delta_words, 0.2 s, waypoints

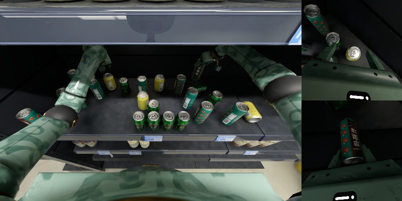R 328 355 605, -14 82 55, -97 -1 -24, 57. L -304 344 542, -35 75 56, 84 -1 54, 92. Base. Head 0 50. Camera 524, 0 77 64, 100 0 0

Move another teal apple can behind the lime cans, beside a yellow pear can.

R left 61 up 1 near 12 ccw 3 close 10 L right 13 down 13 away 16 tipnear 5 ccw 3 tipright 3 B500500500 E499500
